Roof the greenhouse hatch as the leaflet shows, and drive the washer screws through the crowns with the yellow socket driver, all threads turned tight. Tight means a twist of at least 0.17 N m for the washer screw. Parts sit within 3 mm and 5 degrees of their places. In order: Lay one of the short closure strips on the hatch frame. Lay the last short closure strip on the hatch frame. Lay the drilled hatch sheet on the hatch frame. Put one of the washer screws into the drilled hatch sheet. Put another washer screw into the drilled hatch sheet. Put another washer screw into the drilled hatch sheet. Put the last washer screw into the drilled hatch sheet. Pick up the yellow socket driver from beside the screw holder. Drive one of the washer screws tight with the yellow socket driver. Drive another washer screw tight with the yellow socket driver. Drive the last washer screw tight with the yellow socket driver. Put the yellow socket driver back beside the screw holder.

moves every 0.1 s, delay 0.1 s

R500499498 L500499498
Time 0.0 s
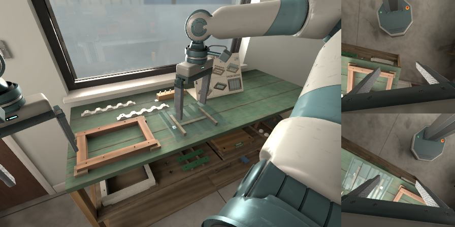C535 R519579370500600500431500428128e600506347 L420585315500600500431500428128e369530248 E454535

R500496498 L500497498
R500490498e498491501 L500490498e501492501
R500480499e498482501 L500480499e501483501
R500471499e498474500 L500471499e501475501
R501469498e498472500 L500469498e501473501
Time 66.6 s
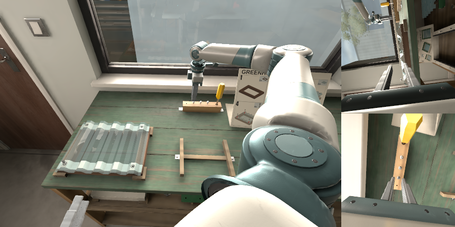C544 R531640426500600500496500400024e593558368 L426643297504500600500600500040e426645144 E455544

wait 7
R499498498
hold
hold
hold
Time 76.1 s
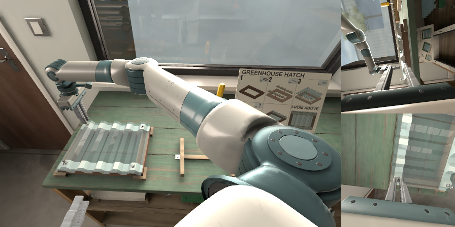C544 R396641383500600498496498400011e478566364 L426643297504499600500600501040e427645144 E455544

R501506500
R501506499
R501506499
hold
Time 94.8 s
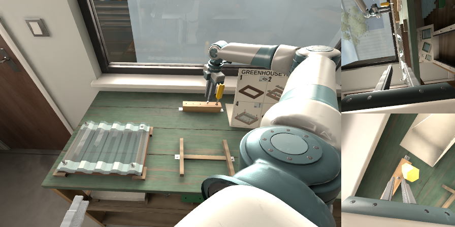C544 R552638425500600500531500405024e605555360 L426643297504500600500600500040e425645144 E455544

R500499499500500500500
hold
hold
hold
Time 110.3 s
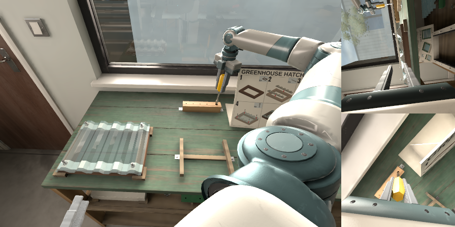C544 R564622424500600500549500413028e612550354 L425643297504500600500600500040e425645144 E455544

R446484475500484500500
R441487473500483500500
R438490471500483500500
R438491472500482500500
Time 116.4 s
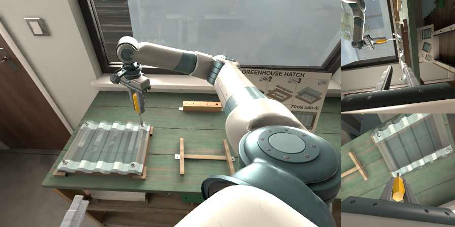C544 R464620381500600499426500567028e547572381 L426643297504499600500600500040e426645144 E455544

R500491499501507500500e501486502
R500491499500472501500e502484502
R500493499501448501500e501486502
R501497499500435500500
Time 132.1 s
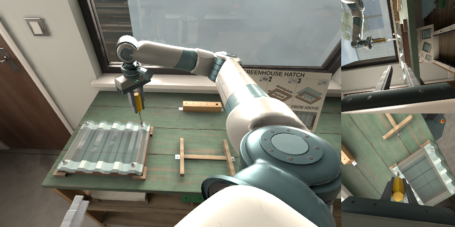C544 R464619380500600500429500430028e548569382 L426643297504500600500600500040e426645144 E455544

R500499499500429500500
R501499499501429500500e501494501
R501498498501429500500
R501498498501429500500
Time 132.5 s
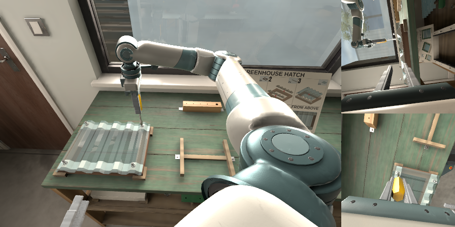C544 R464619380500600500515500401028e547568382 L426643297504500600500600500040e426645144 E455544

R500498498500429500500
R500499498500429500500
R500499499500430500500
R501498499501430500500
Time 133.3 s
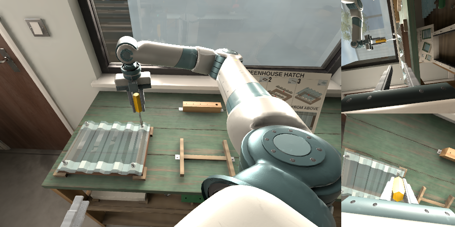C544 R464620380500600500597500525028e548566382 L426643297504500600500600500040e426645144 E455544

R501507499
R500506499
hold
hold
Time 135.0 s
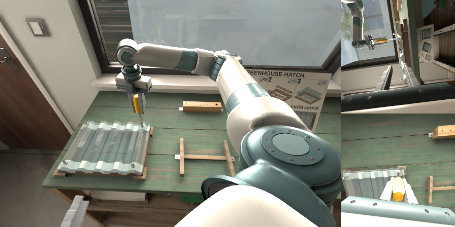C544 R464622380500600500594500465028e548568382 L426643297504500600500600500040e426645144 E455544

R500500499500572501500
R500500499500572501500
R500500499500571500500
R500500500500571500500
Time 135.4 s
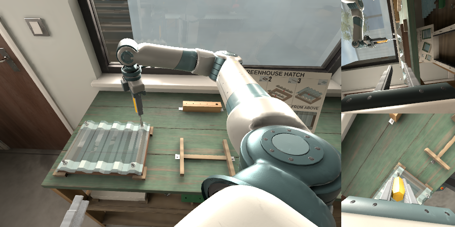C544 R464621380500600500546500411028e548568382 L426643297504500600500600500040e426645144 E455544

R500500500500571501500
R500500500500571501500
R500500500500571501500
R500500500500571501500e499504499
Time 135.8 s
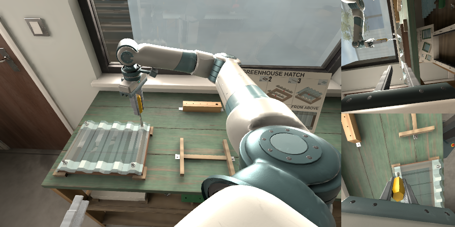C544 R464621380500600500455500411028e547570382 L426643297504499600500600500040e426645144 E455544

R500500500500571501500
R500500499500571501500
R500500499500571500500e499502500
R500500499500571500500
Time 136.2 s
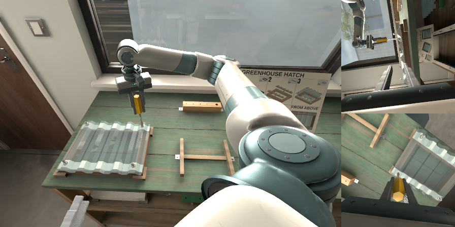C544 R464622381500600500403500474028e547572381 L426643297504500600500600500040e426645144 E455544

R500500499500566500500
R500496499501540501500
R500492499501507501500e500492501
R500491499500471501500e502485502
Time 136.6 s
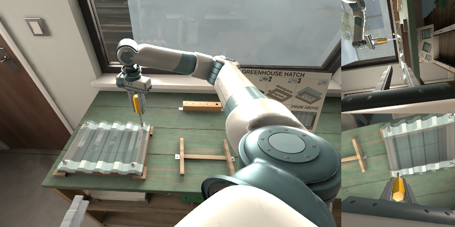C544 R464621380500600500408500538028e547572381 L426643297504500600500600500040e426645144 E455544

R500492499500448501500e502485502
R500497499500435500500e501489502
R500499499501430500500
R500499499500429500500
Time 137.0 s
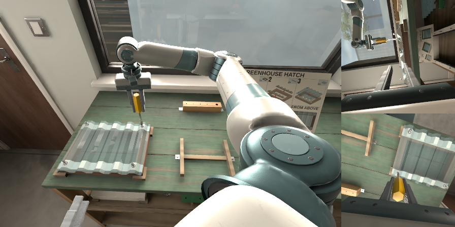C544 R464620380500600500402500481028e548568382 L426643297504500600500600500040e426645144 E455544

R500498498500429500500
R500498498500430499500
R500499498501430500500
R500499499501429500500e499497500
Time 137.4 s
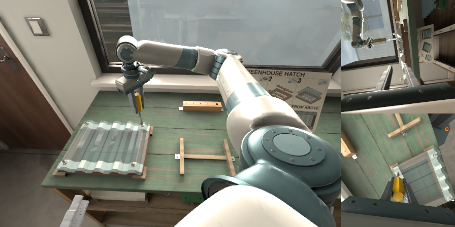C544 R464619380500600500448500414028e548566382 L426642297504500600500600500040e427645144 E455544

R501499499501429500500
R501498499500429500500
R501499498500429500500
R500499498500429500500e499495501
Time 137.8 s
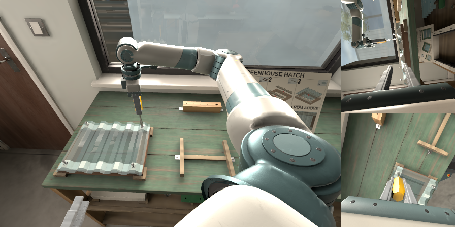C544 R464620380500600500529500404028e548566382 L426643297504500600500600500040e426645144 E455544

R500499498501429500500
R501498499501429500500
R501498499501429500500
R501498499500429500500
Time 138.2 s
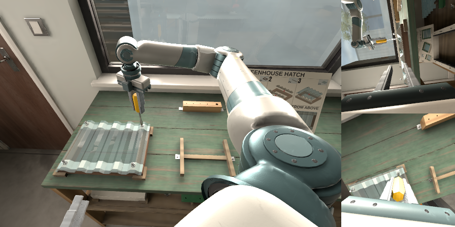C544 R464620380500600500586500448028e548564382 L426643297504500600500600500040e427645144 E455544

R500499499500429500500
R500498499500429500500
R500499499500433500500e499497500
R501503499500453500500
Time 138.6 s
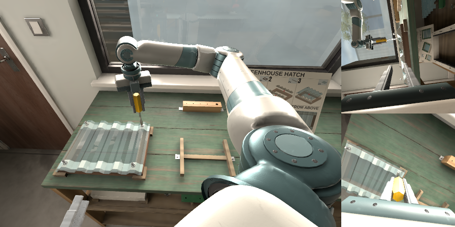C544 R464619380500600500596500529028e548564382 L426643297504500600500600500040e426645144 E455544

R501506499500475500500
R501507499
hold
hold
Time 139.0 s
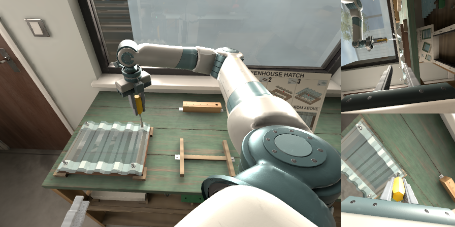C544 R464622380500600500575500566028e549565382 L426644297504500600500600500040e426645144 E455544

hold
R500500499500523500500
R500500499500546500500
R500500499500565500500
R500500499500570500500e499503500
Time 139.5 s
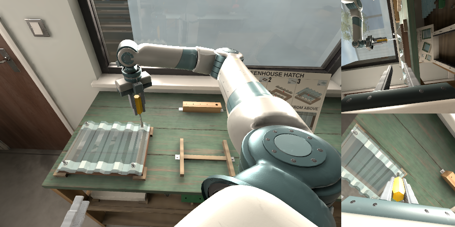C544 R464622380500600500587500549028e548566382 L426644297504500600500600500040e426645144 E455544

R500500499500572500500
R500500499500572500500
R500500499500572500500
R500500499500571500500e499501500
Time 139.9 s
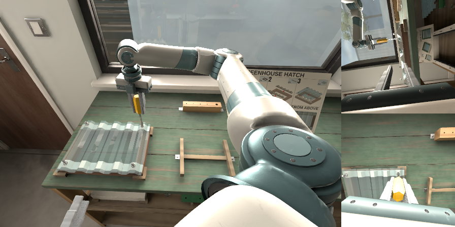C544 R464622380500600500595500469028e548566382 L426643297504500600500600500040e426645144 E455544

R499500499500571500500
R500500499500571500500
R500500499500571500500
R500500499500571500500
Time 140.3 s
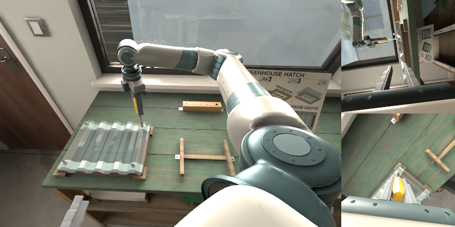C544 R464622380500600500540500408028e548567382 L426643297504500600500600500040e426645144 E455544

R500500499500571500500
R500500499500571500500e499502500
R500500499500571500500
R500500500500571501500
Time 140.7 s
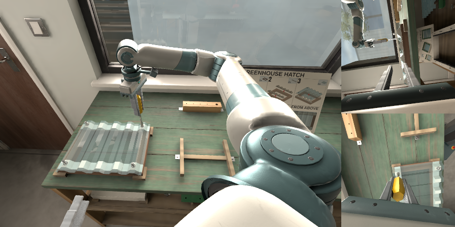C544 R464622380500600500459500409028e548568382 L426643297504500600500600500040e426645144 E455544

R500500500500571501500
R500500500500571501500
R500500499500571500500
R500500499500566500500
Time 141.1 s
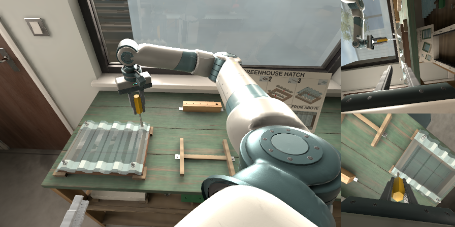C544 R464622381500600500405500470028e548569382 L426643297504500600500600500040e426645144 E455544

R500496499500540501500e500499500
R500492499500507501500
R500491499500471501500
R500493499501448501500
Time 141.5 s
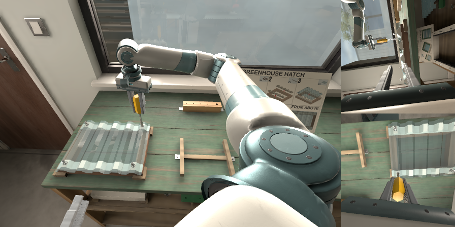C544 R464621380500600500403500523028e548570381 L426643297504500600500600500040e426645144 E455544

R500497499501435500500
R500499499501431500500
R500499499500429499500e498495501
R500499498500429500500
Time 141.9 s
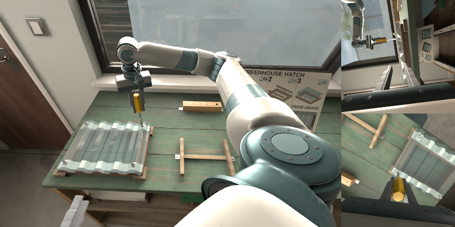C544 R464620381500600500410500457028e548569382 L426643297504500600500600500040e426645144 E455544

R500498498500429500500
R500498498501430500500
R500498499501429500500
R500499499501429500500
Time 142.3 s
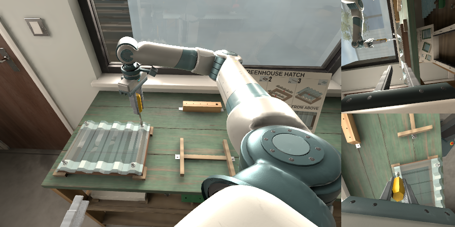C544 R464620380500600500471500404028e548567382 L426643297504500600500600500040e426645144 E455544

R500499499500429500500e500494501
R501499498500429500500
R501498498500429500500
R501498498501429500500
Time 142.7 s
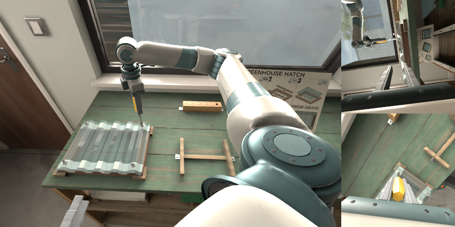C544 R464620380500600500543500410028e548566382 L426643297504500600500600500040e427645144 E455544

R501498499501429500500
R501499499501429500500
R501499499500429500500
R500499499500429500500e500497500
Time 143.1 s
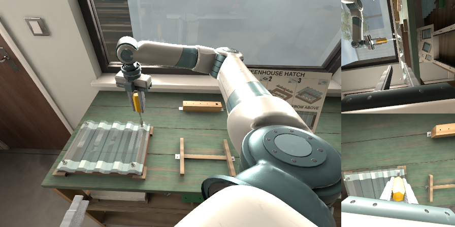C544 R464620380500600500598500482028e548565382 L426642297504500600500600500040e427645144 E455544

R500498499500430500500
R500499499500433500500
R501503499500453500500
R501507499500475500500
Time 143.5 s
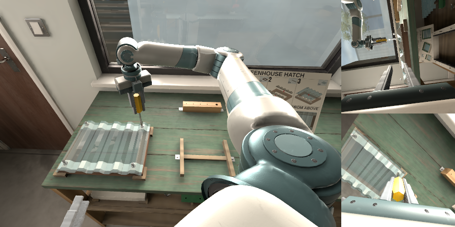C544 R464620380500600500580500560028e548565382 L426643297504500600500600500040e426645144 E455544

hold
R500503499
hold
hold
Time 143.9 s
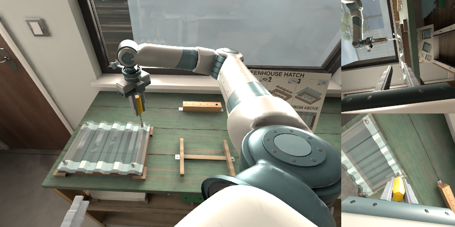C544 R464622380500600500565500576028e549566382 L426643297504500600500600500040e426645144 E455544

R500500499500523500500
R500500499500546500500e499501500
R500500499500565500500
R500500499500570500500
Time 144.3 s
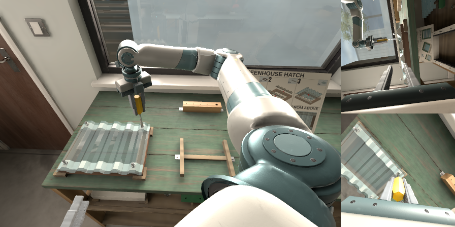C544 R464622380500600500585500553028e549566382 L426643297504500600500600500040e426645144 E455544

R500500499500571500500
R500500499500571500500e498502500
R499500499500571500500
R499500499500571500500
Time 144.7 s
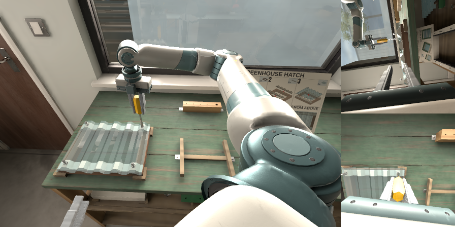C544 R464622380500600500596500472028e548567382 L426643297504500600500600500040e426645144 E455544

R499500499500571500500
R500500499500571500500
R500500499500571501500
R500500499500571501500e500501500
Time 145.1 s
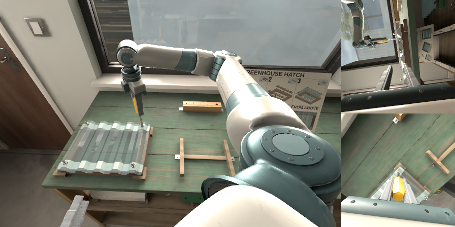C544 R464622380500600500543500410028e548568382 L426643297504500600500600500040e426645144 E455544

R500500499500571501500
R500500500500571500500
R500500500500571500500
R500500500500571500500
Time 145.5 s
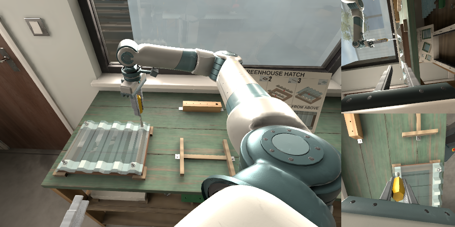C544 R464622380500600500462500407028e548568382 L426642297504500600500600500040e426645144 E455544

R500500499500571501500
R500500499500571501500
R500500499500571501500e500503499
R500500499500566500500
